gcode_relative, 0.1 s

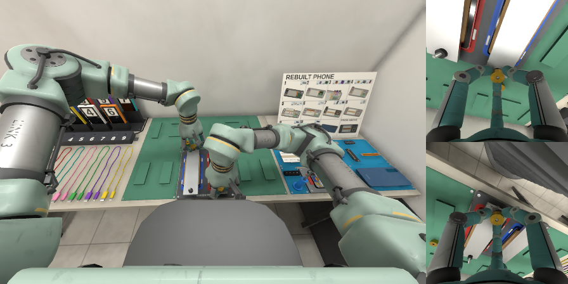R 315 -25 50, 0 0 -100, 1 100 0, 22, tips 0 -19 145, 16 9 146, -16 9 146. L 501 86 51, 0 0 -100, -81 58 0, 22, tips 0 19 146, 16 -9 147, -17 -10 146. Base. Head 0 48. Camera 105 1 523, 67 0 -75, 0 -100 0

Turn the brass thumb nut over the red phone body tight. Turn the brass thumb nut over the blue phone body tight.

T1 G91 G1 X0.0 Y0.0 Z0.0 A0.0 B0.0 C0.0 S25.8
T1 M100 (thumb) 0.0 -1.3 0.1
T1 M100 (index) 1.8 0.8 0.3
T1 M100 (middle) -1.6 0.5 0.3
T2 G91 G1 X0.0 Y0.0 Z0.0 A0.0 B0.0 C0.0 S25.7
T2 M100 (thumb) 0.0 2.1 0.3
T2 M100 (index) 1.5 -0.9 0.3
T2 M100 (middle) -1.5 -0.7 0.3
